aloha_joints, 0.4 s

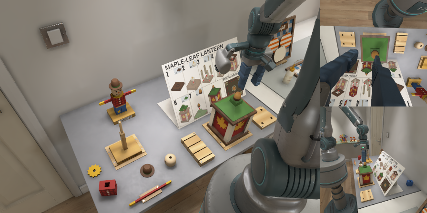R joints 42 11 127 0 41 -20, 331 -266 275, 1 0 -100, 37 93 0, 41. Torso joints 262. Base. Camera 0 367 852, 54 -41 -73, -61 -79 -1
[0.725, 0.199, 2.218, 0.001, 0.716, -0.349, 0.45, 0.262, 0.000, 0.000, 0.000]

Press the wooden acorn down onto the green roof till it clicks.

[0.725, 0.047, 2.175, 0.001, 0.911, -0.349, 0.45, 0.262, 0.000, 0.000, 0.000]
